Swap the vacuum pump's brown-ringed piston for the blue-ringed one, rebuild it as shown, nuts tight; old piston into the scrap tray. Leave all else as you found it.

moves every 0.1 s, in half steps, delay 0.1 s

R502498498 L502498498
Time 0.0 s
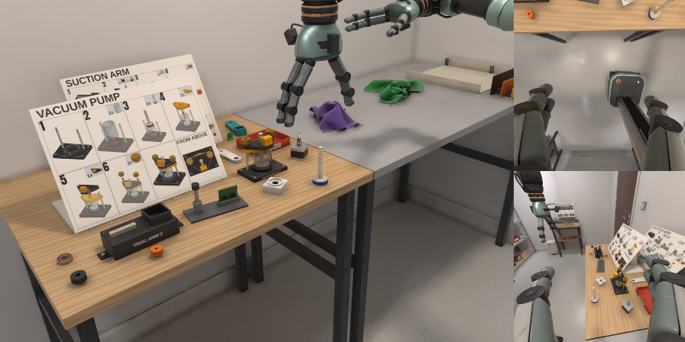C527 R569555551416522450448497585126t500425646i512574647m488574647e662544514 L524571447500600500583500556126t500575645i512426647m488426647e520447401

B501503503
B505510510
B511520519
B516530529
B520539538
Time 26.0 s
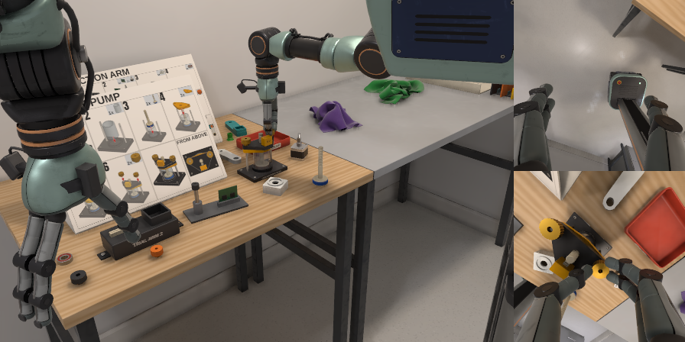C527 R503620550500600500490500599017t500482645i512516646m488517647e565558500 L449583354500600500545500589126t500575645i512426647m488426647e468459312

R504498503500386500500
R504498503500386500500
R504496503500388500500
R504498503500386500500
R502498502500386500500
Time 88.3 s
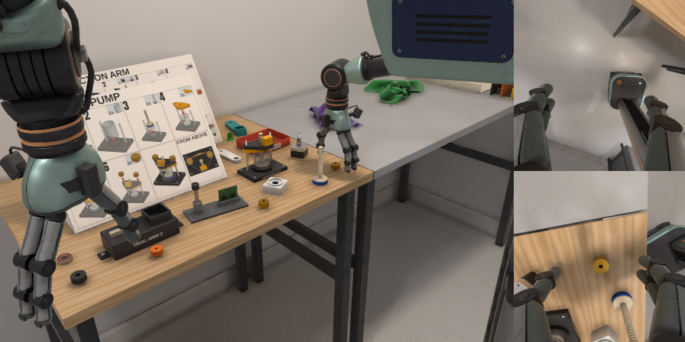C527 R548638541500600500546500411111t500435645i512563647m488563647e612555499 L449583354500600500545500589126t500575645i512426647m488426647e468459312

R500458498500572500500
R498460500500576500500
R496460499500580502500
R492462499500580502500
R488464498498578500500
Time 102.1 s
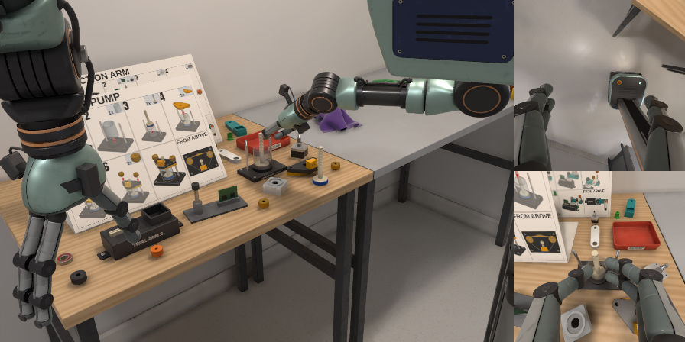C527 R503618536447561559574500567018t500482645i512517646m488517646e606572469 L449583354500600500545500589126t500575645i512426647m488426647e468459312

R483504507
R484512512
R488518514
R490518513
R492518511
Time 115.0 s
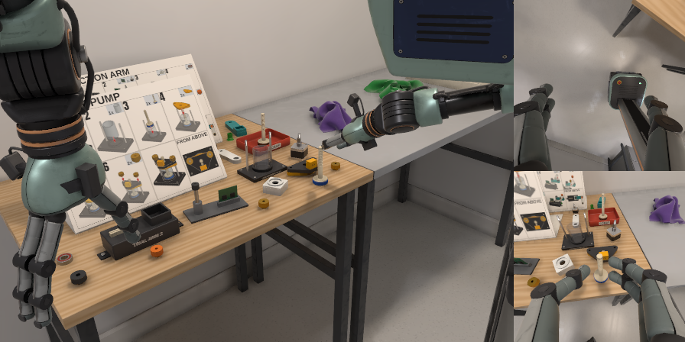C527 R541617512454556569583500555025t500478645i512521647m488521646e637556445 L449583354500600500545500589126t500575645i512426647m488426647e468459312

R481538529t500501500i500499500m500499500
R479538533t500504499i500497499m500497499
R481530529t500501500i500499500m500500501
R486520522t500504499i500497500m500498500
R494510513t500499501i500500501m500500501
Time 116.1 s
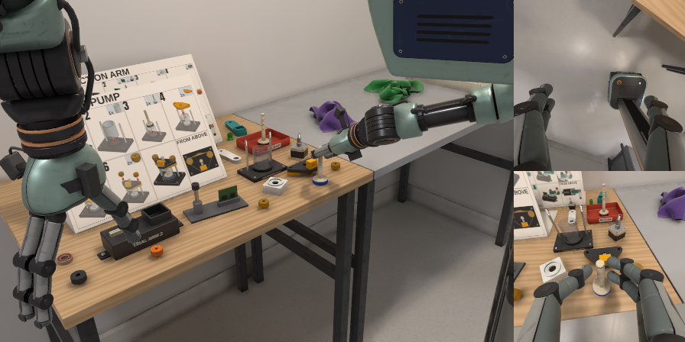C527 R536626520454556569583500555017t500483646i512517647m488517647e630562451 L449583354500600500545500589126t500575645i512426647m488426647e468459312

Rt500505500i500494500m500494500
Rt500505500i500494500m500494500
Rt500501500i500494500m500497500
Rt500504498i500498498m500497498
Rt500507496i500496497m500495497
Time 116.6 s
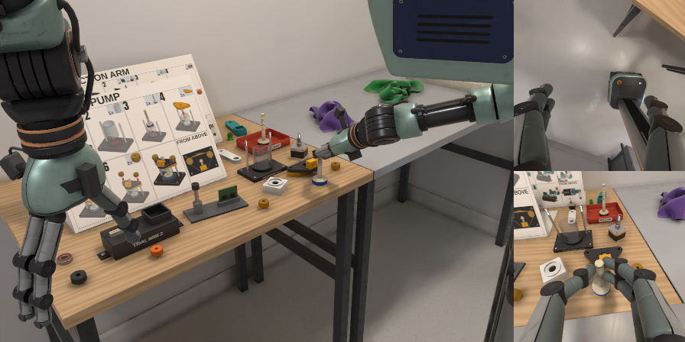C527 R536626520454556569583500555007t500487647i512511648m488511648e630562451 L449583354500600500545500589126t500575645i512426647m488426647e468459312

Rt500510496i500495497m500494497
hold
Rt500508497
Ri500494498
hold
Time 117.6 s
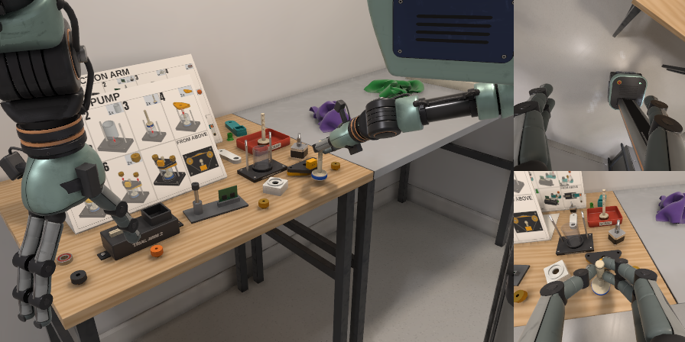C527 R535619520454556569583500556006t500488645i512511647m488511647e633560453 L449583354500600500545500589126t500575645i512426647m488426647e468459312

R493442505500496500500
R482452511500496500500
R464458521502494500500
R449460528502494502500
R436462535500494502500
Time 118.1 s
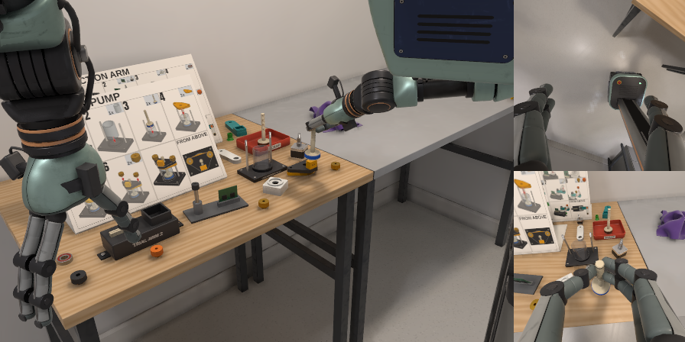C527 R528607524451555567581500559006t500488645i512511647m488511647e632560463 L449583354500600500545500589126t500575645i512426647m488426647e468459312

R425462541500492500500
R416464546500492500500
R416468546500492500500
R418472544500492500500
R427476539500492500500
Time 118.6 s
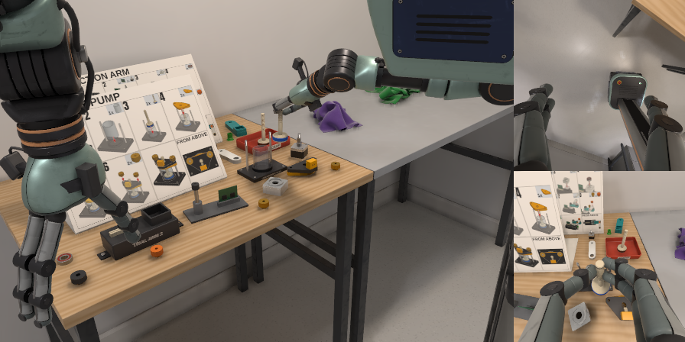C527 R507598535446556563576500565006t500488645i512511647m488511647e614568474 L449583354500600500545500589126t500575645i512426647m488426647e468459312

R447482528500494500500
R465486519
R484492510
R495496503500498502500
hold
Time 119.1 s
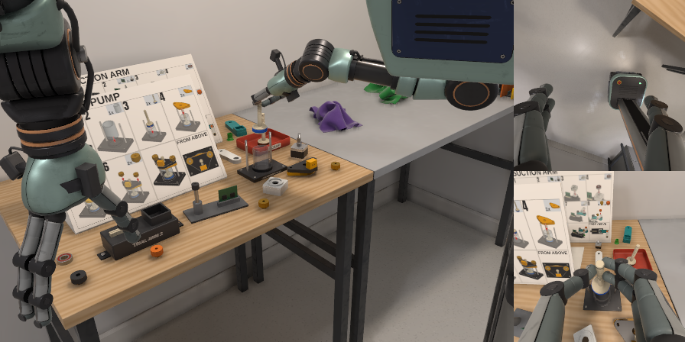C527 R498596540444556562574500567006t500488645i512511647m488511647e605570477 L449583354500600500545500589126t500575645i512426647m488426647e468459312

hold
R502498500
hold
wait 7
R502518500499500496500
R502540500497500491500
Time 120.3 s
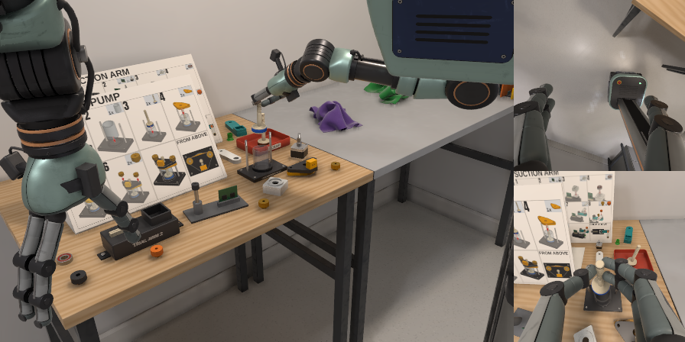C527 R498596540444556561574500567006t500488645i512511647m488511647e605570477 L449583354500600500545500589126t500575645i512426647m488426647e468459312

R502550500497500493500
R502546500
R502534500
R504522501
R504514501
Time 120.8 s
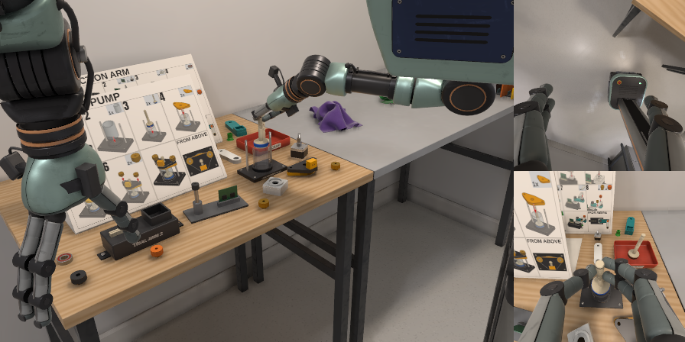C527 R498608540446559561574498567006t500488645i512511647m488511647e602572474 L449583354500600500545500589126t500575645i512426647m488426647e468459312

R502516498
R502520498
R502526498
R502536500
R502540500
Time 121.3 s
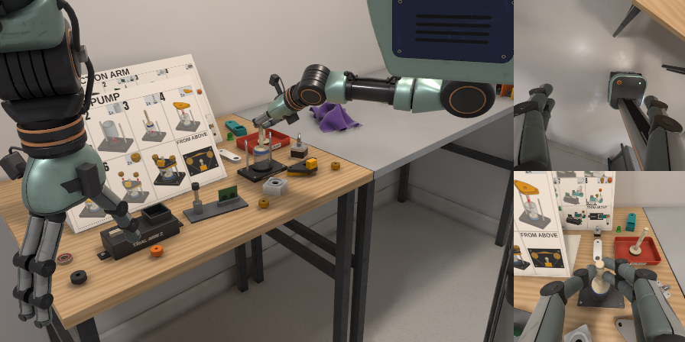C527 R498614540446559561574498567006t500488645i512511647m488511647e601572471 L449583354500600500545500589126t500575645i512426647m488426647e468459312

R502542500
R502538498
R502528498
R502516500
R502506500
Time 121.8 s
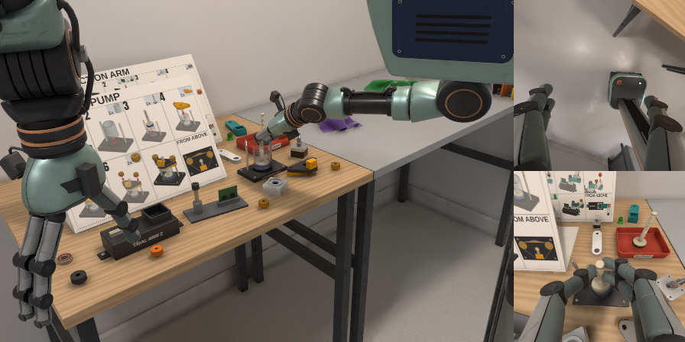C527 R498623540446559561574498567006t500488645i512511647m488511647e599573469 L449583354500600500545500589126t500575645i512426647m488426647e468459312

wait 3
Rt500504499i500497499m500497499
Rt500499500i500499500m500499500
Rt500498500i500502500m500502500
Rt500497500i500503500m500503500
Rt500497500i500504500m500504500
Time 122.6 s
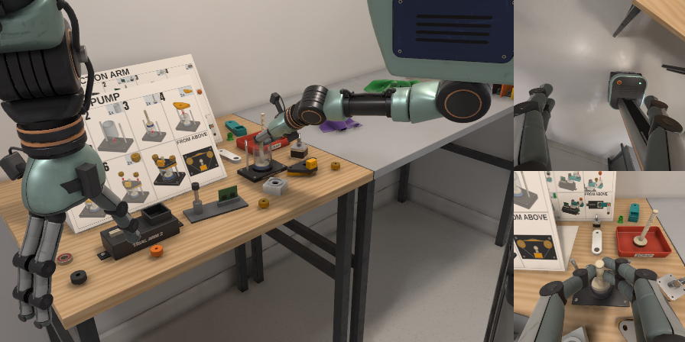C527 R498624540446559561574498567009t500486646i512512647m488512647e599573469 L449583354500600500545500589126t500575645i512426647m488426647e468459312

Rt500493500i500508500m500508500
Rt500485500i500515500m500515500
Rt500478500i500522500m500521500
Rt500474500i500526500m500526500
Rt500473500i500528500m500528500
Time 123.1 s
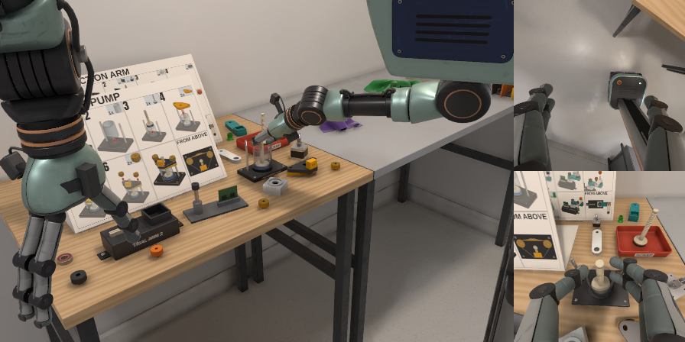C527 R498624540446559560574498567044t500468646i512530647m488530647e599573469 L449583354500600500545500589126t500575645i512426647m488426647e468459312

Rt500474499i500530499m500529499
Rt500478499i500533498m500522499
Ri500538496
Ri500542493
Ri500545490
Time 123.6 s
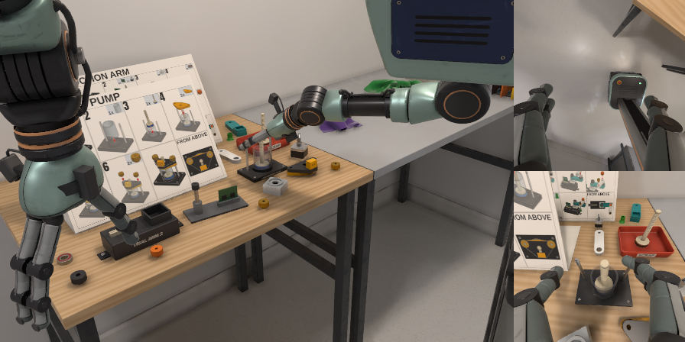C527 R496623539446558560574499567100t500435645i512542649m488563647e598574468 L449583353500600500545500589126t500575645i512426647m488426647e468459312

Ri500548488
Rt500501500i500551485
Ri500553482
Ri500554480
Ri500556478
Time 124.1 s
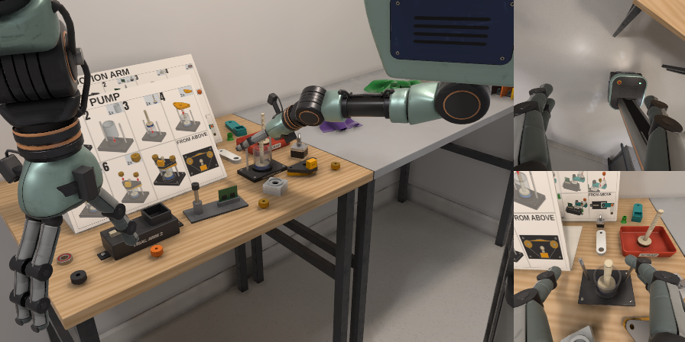C527 R496623538445558560574500568102t500436645i512546650m488564647e598574468 L448583353500600500545500589126t500575645i512426647m488426647e468459312

Rt500499500i500558476
Ri500559475
hold
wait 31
R522496518
R524484512
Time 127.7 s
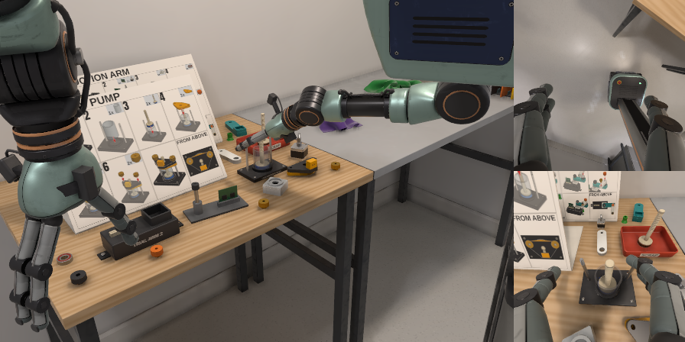C527 R496623538445558560573500568104t500434645i512547650m488564647e599574468 L448583353501600500545500589126t500575645i512426647m488426647e468459312

R529472507
R527470496i500517491
R518466489i500476512
R514474486500500498500i500471513
R514484490497500495500i500476510
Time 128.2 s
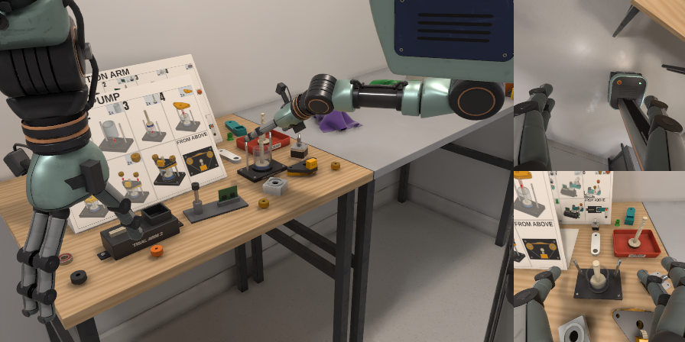C527 R502616538446559560574498567119t500435645i512578642m488564647e605572469 L449583354500600500545500589126t500575645i512426647m488426647e468459312

R517496497491502493500i500486505
R520506503485502490500i500494502
R523510506482502487500
R523512506480500485500
R524514504478500482500
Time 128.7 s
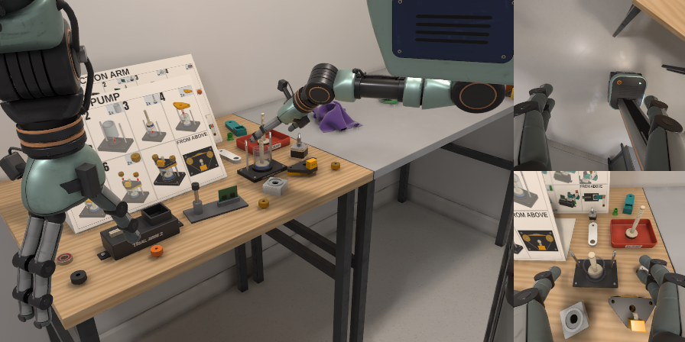C527 R506618537453571552575500567112t500435645i512565647m488564647e607570476 L449583354500600500545500589126t500575645i512426647m488426647e468459312

R522514503478502482500
R522514503478502482500
R521514505478502482500
R523514506478502482500
R523516506478502482500
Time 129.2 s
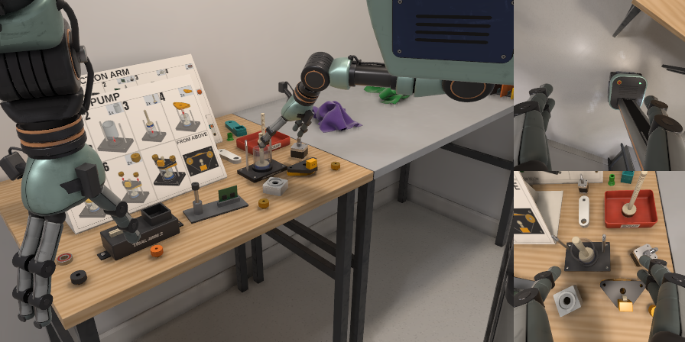C527 R512622538467586538576500565112t500435645i512565647m488564647e605567484 L449583354500600500545500589126t500575645i512426647m488426647e468459312

R521514505478502482500
R521514505478502482500
R522514503478502482500
R522516503480502483500
R521516505480502483500
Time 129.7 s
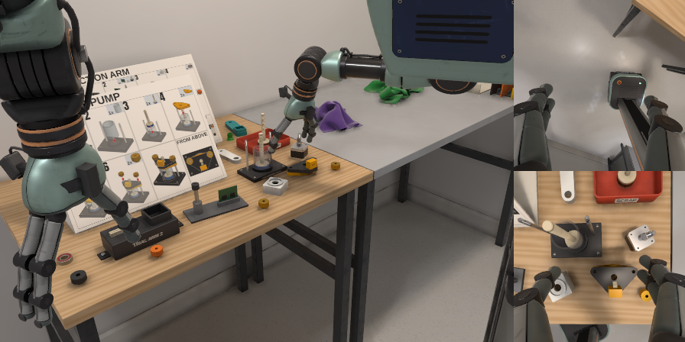C527 R518627539482596521577501564112t500435645i512565647m488564647e600565491 L449583354500600500545500589126t500575645i512426647m488426647e468459312

R521514505480502483500
R521512505480502483500
R520512503482502483500
R516510502486502488500
R512508502489502490500
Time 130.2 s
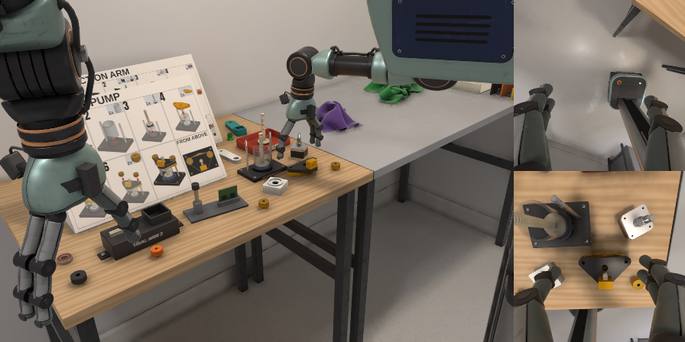C527 R523631540496600505578500562112t500435645i512565647m488564647e592564495 L449583354500600500545500589126t500575645i512426647m488426647e468459312

R510504502493500493500
R508502499495500495500
hold
R502500500
hold
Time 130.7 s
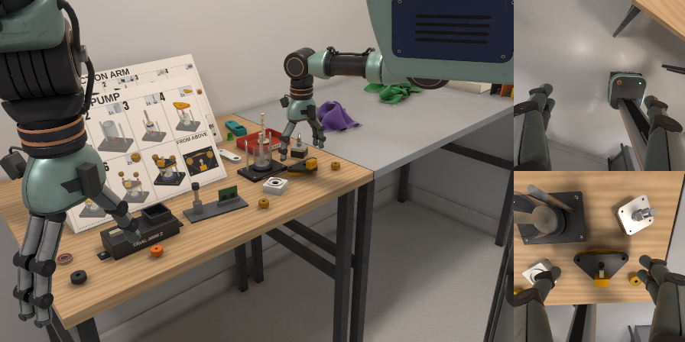C527 R524632540500600500578500562112t500435645i512565647m488564647e590564495 L449583354500600500545500589126t500575645i512426647m488426647e468459312

hold
R502498498
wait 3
R502516500500502500500
R502534500
R500546498498502500500
R502546498
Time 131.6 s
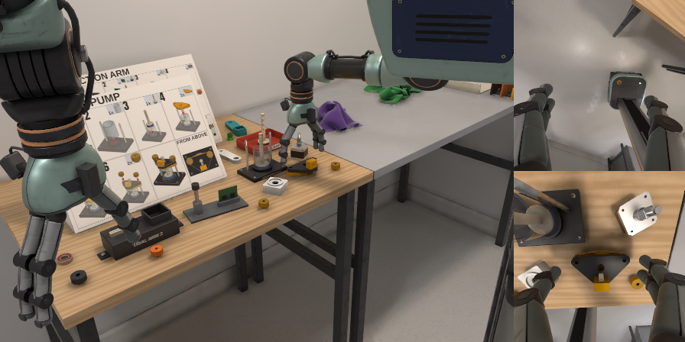C527 R524637540500600500579500561112t500435645i512565647m488564647e588565494 L449583354500600500545500589126t500575645i512426647m488426647e468459312

R502540500
R500530498502500500500
R502516498
R502504498
hold
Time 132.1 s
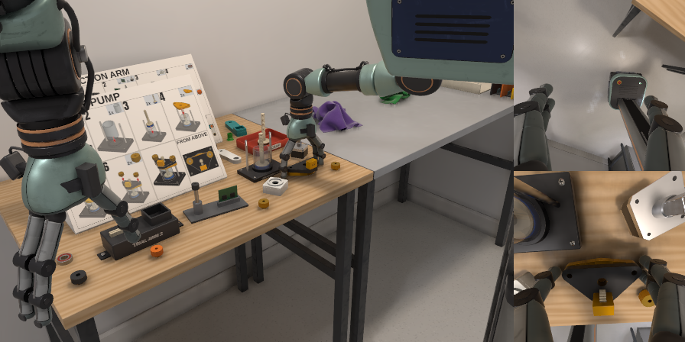C527 R524645540500600500579500561112t500435645i512565647m488564647e585566492 L449583354500600500545500589126t500575645i512426647m488426647e468459312

hold
Rt500507500i500492500m500491500
Rt500511500i500488500m500488500
Ri500488500m500489500
Rt500507500i500495500m500495500
Rt500497501i500498501m500499501
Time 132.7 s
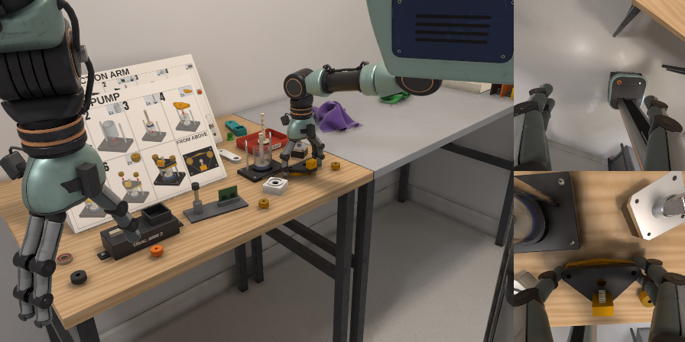C527 R524645540500600500579500561096t500442645i512556646m488554646e585566492 L449583354500600500545500589126t500575645i512426647m488426647e468459312

Rt500503502i500495501m500495501
Rt500509502i500490501m500490501
Rt500513501
Rt500515500i500488500m500489500
Ri500488500
Ri500487500m500489500
hold
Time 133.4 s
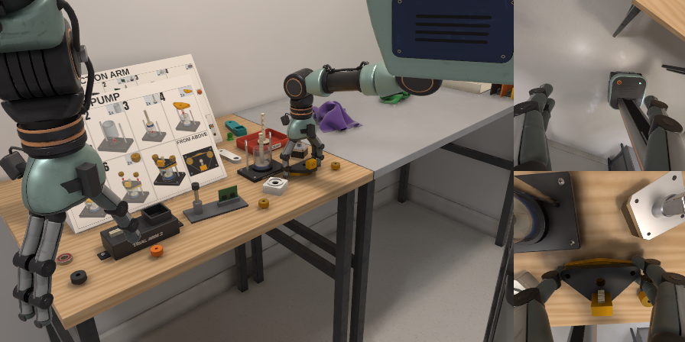C527 R524645540500600500579500561093t500442646i512554647m488552647e585566492 L449583354500600500545500589126t500575645i512426647m488426647e468459312

hold
R500482500
R500462500
R502436500
R504418499
R498412500
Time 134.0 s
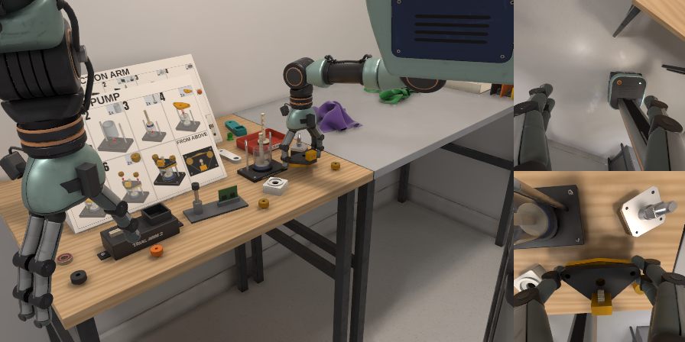C527 R524633540500600501579500561093t500442646i512554647m488552647e590564495 L449583354500600500545500589126t500575645i512426647m488426647e468459312

R494420501
R484430501
R475444502498498500500
R465454503
R457462503
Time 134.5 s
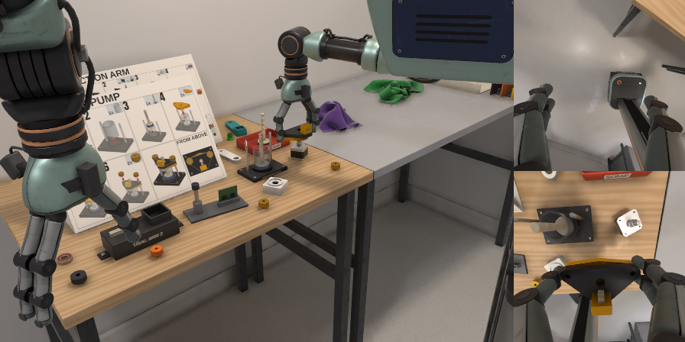C527 R519617541500600500579500562093t500442646i512554647m488552647e587561499 L449583354500600500545500589126t500575645i512426647m488426647e468459312

R444472506
R434480506
R426490507
R424494506
R434496506
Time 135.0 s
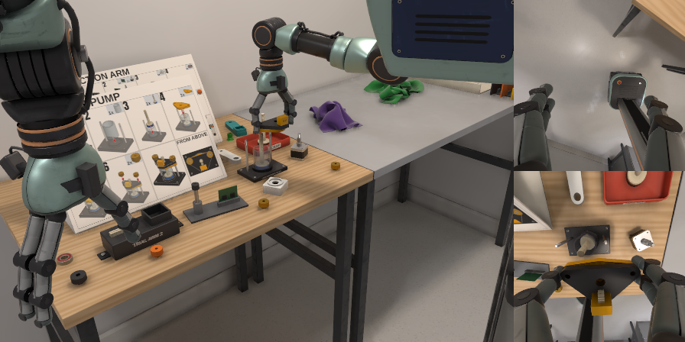C527 R501613543500600499579500562093t500442646i512554647m488552647e567560497 L449583354500600500545500589126t500575645i512426647m488426647e468459312

R455496503
R480498501
R494498501
R502498500
hold
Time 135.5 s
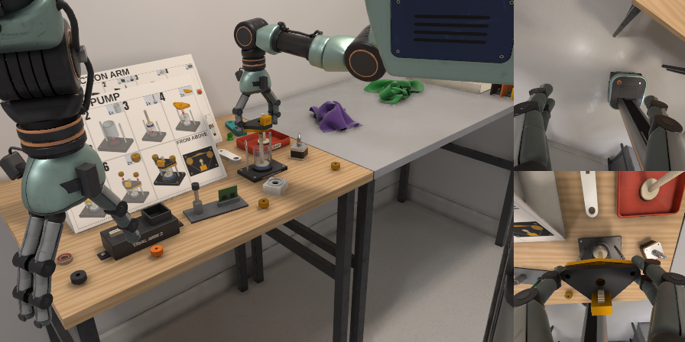C527 R495613543500600500579500562093t500442646i512554647m488551647e559559497 L449583354500600500545500589126t500575645i512426647m488426647e468459311

hold
hold
hold
hold
hold
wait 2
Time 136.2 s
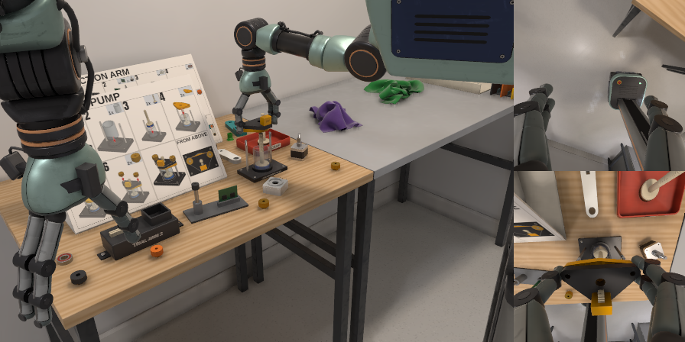C527 R495613543500600500579500562093t500442646i512554647m488551647e560559497 L449583354500600500545500589126t500575645i512426647m488426647e468459312

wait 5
R502498500498498500500
R502500500496498497500
R502502500495498495500
R504502499493498495500
R504502501495498495500
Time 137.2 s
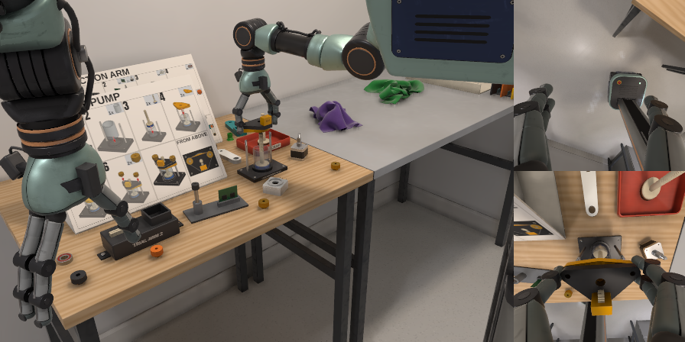C527 R495614543503600497578500563093t500442646i512554647m488551647e557557498 L449583354500600500545500589126t500575645i512426647m488426647e468459312

R502506500496498497500
R502510498
R502508500
R502508500
R502508498
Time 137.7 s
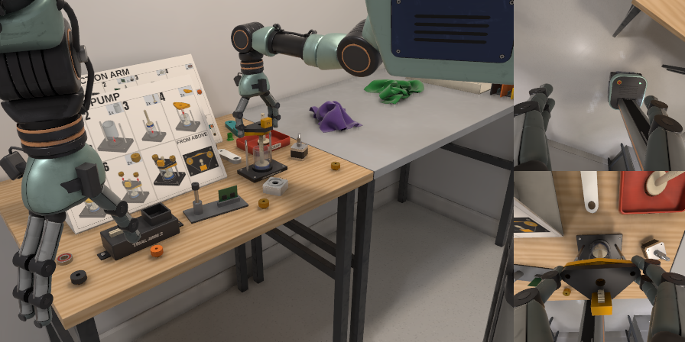C527 R495616544504600494577500564093t500442646i512554647m488551647e556556498 L449583354500600500545500589126t500575645i512426647m488426647e468459312

R502508498
R502508498
R502508498
R502508498
R502510498
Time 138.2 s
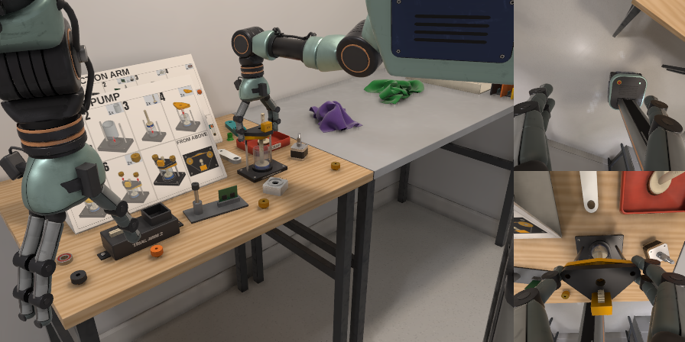C527 R495619543504600494577500564093t500442646i512554647m488551647e555556497 L449583354500600500545500589126t500575645i512426647m488426647e468459312

R502510500
R502508500
R502508498
R502508498
R502510498
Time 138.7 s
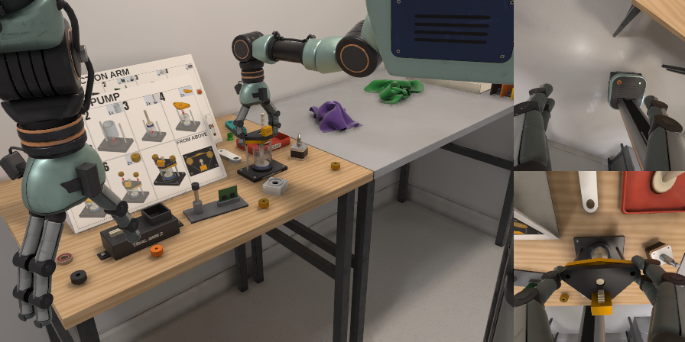C527 R495622543504600494577500564093t500442646i512554647m488551647e555556497 L449583354500600500545500589126t500575645i512426647m488426647e468459312

R500508498
R502508498
R502508500
R502510498
R502508500
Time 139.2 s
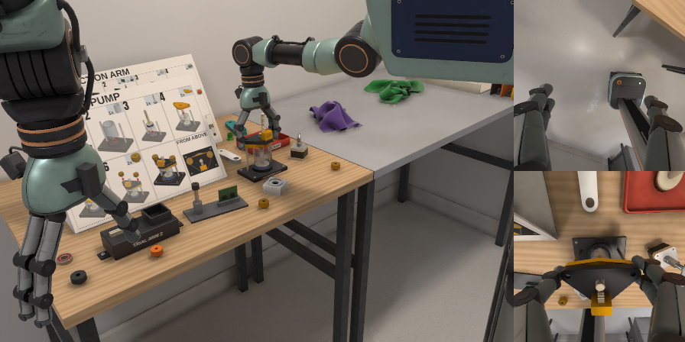C527 R495625543504600494577500564093t500442646i512554647m488551647e554556497 L449583354500600500545500589126t500575645i512426647m488426647e468459312

R502510498
R502510498
R502508498
R502506500
hold
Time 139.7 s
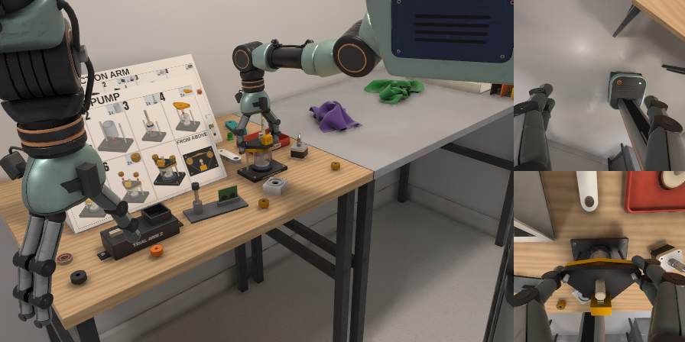C527 R495628543504600494577500564093t500443646i512554647m488551647e553556496 L449583354500600500545500589126t500575645i512426647m488426647e468459312

R502500498
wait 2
Rt500508501i500493501m500494500
Rt500501500i500499500m500499500
Rt500499500i500501500m500501500
Rt500498500i500502500m500502500
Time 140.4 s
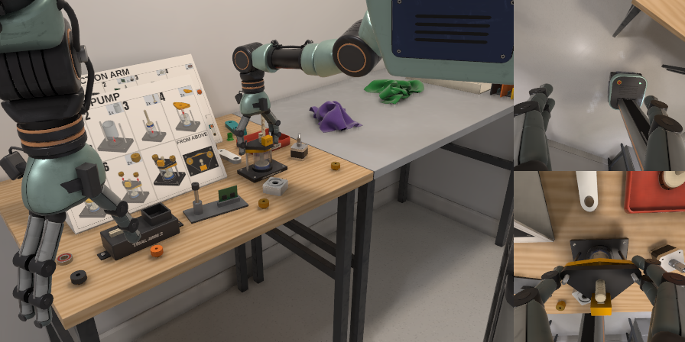C527 R495628543504600495577500564095t500442646i512555646m488552647e553556496 L449583354500600500545500589126t500575645i512426647m488426647e468459312

Rt500497500i500503500m500503500
Rt500494500i500506500m500508500
Rt500494500i500509500m500512500
Rt500496500i500506500m500509500
Rt500499500m500504500
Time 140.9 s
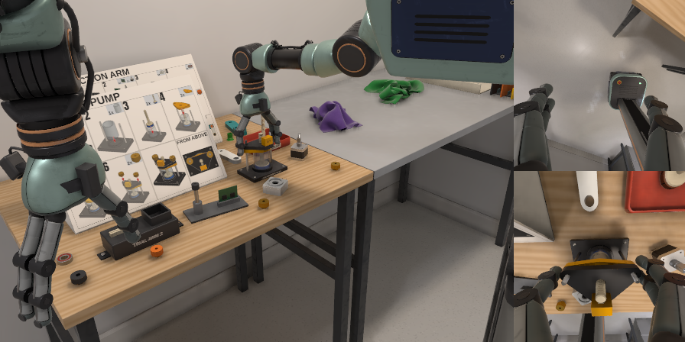C527 R495628543504600494577500564111t500435646i512563647m488562647e553556496 L449583354500600500545500589126t500575645i512426647m488426647e468459312

hold
hold
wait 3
R502488500
R502466500
R502448498
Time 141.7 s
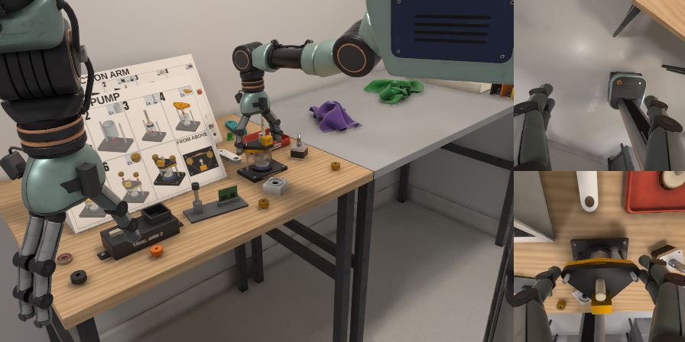C527 R495626544504600494577500564113t500434646i512564647m488564647e554556497 L449583354500600500545500589126t500575645i512426647m488426647e468459312

R504448499
R502460498
R502476498
hold
hold
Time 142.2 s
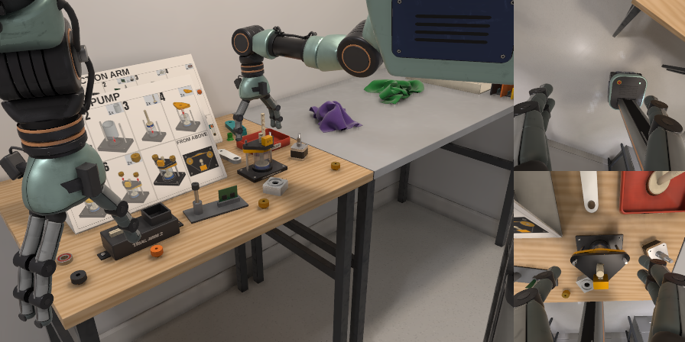C527 R495617543504600494577500564113t500434646i512564647m488564647e556556497 L449583354500600500545500589126t500575645i512426647m488426647e468459312

hold
hold
R501488496500482502500t500509500i500493500m500494500
R502480490499462504500t500514500i500488500m500489500
R504478476499442504500i500488500m500489500
R506482464499430504500i500488500m500489500
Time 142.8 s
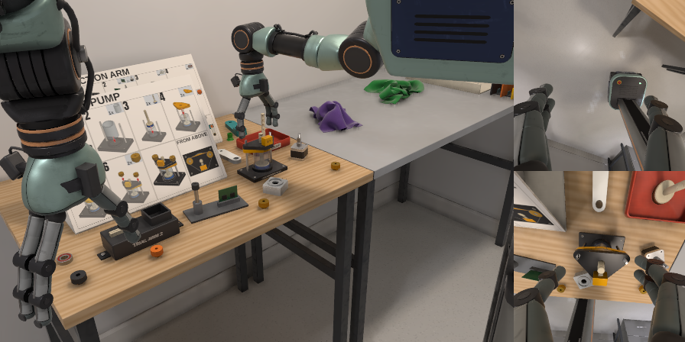C527 R495615541504600495559502580092t500446646i512554647m488555647e557558497 L449583354500600500545500589126t500575645i512426647m488426647e468459312

R505486458497424504500t500503500i500488500m500489500
R505490456497420504500t500503500i500488500m500489500
R503494454497420504500t500505500i500488500m500489500
R503496456497422504500t500508500i500488500m500489500
R505498454497422504500t500509500i500488500m500488500
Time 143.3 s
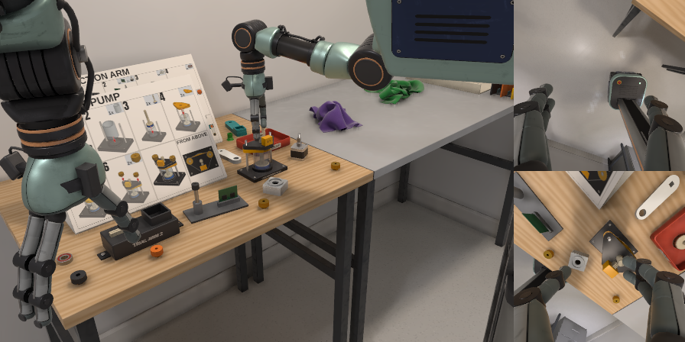C527 R496612530503600496493504600069t500452646i512537647m488540647e561563491 L449583354500600500545500589126t500575645i512426647m488426647e468459312

R505498454497420504500t500509500i500488500m500488500
R505498454499420504500t500509500i500489500m500488500
R503498456499420504500t500512500i500495500m500494500
R503498456497420504500t500512500i500496500m500494500
R503500456498420502500t500512500m500496500
